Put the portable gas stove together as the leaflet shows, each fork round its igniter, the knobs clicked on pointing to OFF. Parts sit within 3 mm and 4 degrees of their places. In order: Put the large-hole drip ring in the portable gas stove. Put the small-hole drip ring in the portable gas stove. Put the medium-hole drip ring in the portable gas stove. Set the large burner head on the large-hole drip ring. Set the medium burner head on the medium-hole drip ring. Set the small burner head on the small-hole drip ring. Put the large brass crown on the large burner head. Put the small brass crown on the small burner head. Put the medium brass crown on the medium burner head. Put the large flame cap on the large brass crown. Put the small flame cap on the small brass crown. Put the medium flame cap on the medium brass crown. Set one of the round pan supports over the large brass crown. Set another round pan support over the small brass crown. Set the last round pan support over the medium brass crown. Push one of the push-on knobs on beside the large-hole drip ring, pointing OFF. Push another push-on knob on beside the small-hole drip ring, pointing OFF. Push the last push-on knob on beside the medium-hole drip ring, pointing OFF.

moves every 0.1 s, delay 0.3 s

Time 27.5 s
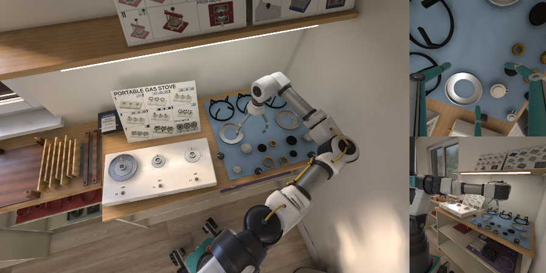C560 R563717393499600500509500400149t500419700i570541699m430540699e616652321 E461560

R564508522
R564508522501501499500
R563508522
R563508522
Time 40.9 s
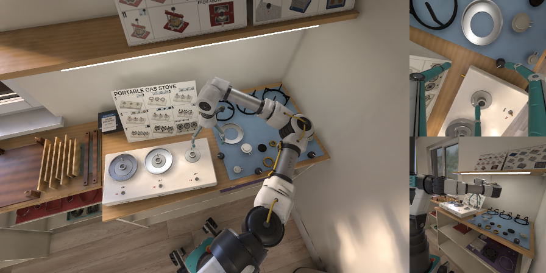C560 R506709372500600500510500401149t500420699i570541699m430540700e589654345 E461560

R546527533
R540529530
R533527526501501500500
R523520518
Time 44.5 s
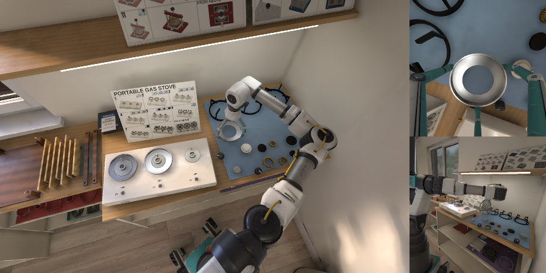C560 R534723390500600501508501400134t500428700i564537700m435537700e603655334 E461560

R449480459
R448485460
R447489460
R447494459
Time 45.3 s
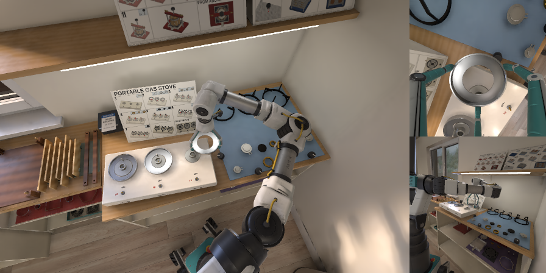C560 R498709364500600501508501400134t500428700i564537700m436538700e583655348 E461560

hold
R497499496
hold
hold
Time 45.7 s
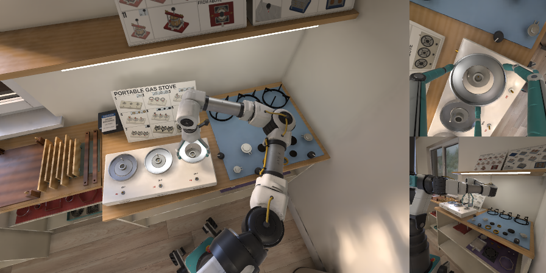C560 R486710355501600501508501400134t500428700i564537700m436538700e571655354 E461560

Ri470484501m530483501
R500504499
R501514500
R501523500
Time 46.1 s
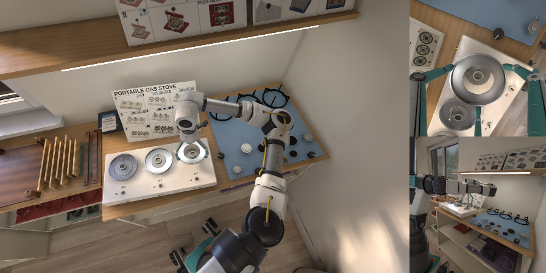C560 R484710354500600500508500400134t500428700i564537700m436538700e571655354 E461560

R501527500
R501524499
R500519498
R500512498
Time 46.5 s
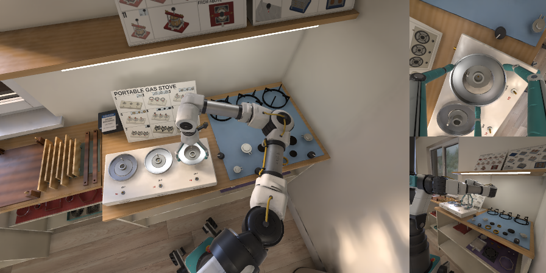C560 R484715354500600500508500400134t500428700i564538700m435538700e571657354 E461560

hold
hold
hold
hold
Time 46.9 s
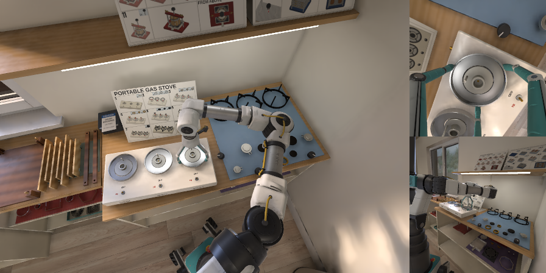C560 R484722354500600500508500400134t500428700i564538700m435538700e572660353 E461560

R500499499t500510501i485491502m515492502
Rt500501500i500500501m500500501
Rt500499500i501500500m499500500
Rt500498500i501500500m499500500
R500499498500500500500t500498500i501500500m499500500
Rt500497500i502501500m498501500
Rt500494500i504502500m495503500
Rt500494500
Rm498501500
Rm501499500
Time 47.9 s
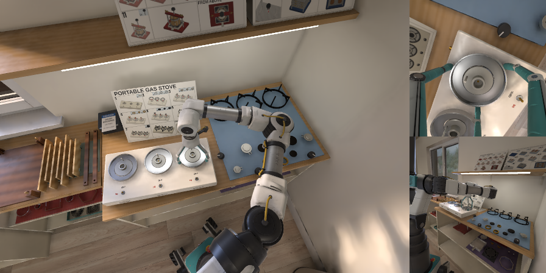C560 R484722354500600500508500400142t500424700i567539700m432540700e572660353 E461560

R499493499
R499483499
R504470500
R513461501500499500500
R528463504t500505500i496497500m503498500
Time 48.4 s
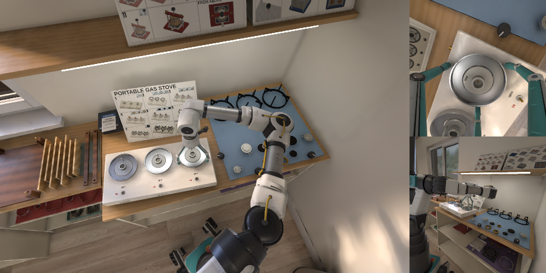C560 R484722354500600500508500400149t500419700i570541700m430541700e572660353 E461560

R544476506500498500500t500511500i491494500m508495500
R556490509t500512500i491494500m509495500
R562499510t500512500i491494500m509495500
R563504511500499499500t500512500i490494500m509495500
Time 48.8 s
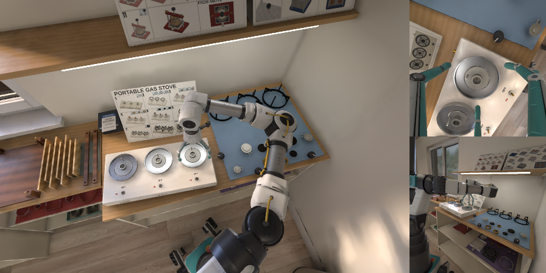C560 R488711355500600500508500400147t500421700i569540700m431540700e575656352 E461560

R563508510500498499500t500512500i490495500m509495500
R562511510t500512500i490495500m509495500
R561514510500498500500t500512500i490494500m509495500
R561516510t500512500i490494500m509495500
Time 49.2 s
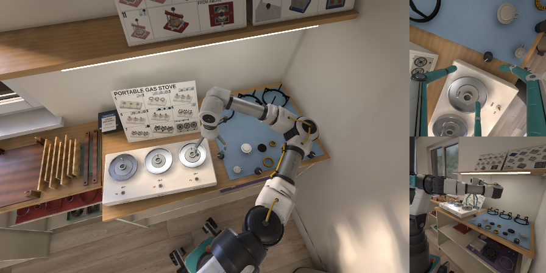C560 R508710358500600500510500400116t500437700i556532700m442533700e594655343 E461560

R560518510500498500500t500511500i490494500m510494500e541494456
R560519509t500505500i491495500m510494500e536496456
R558519509t500503500i496497500m509495500e531496458
R552516508501499499500i497498500m505497500
